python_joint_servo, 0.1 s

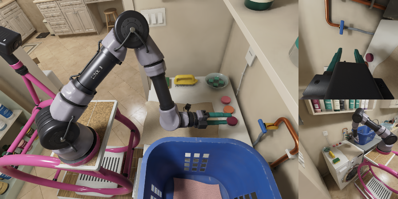R joints -42 55 -32 125 34 -84 135, 878 48 1027, 98 13 -16, -15 -9 -98, 40. Camera 653 -345 1639, -16 63 -76, 99 9 -13
arm.servo_j([-0.742, 0.961, -0.560, 2.189, 0.598, -1.472, 2.361])
arm.gripper.move(0.040)

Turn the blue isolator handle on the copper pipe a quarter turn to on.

arm.servo_j([-0.677, 1.034, -0.546, 2.087, 0.738, -1.537, 2.414])
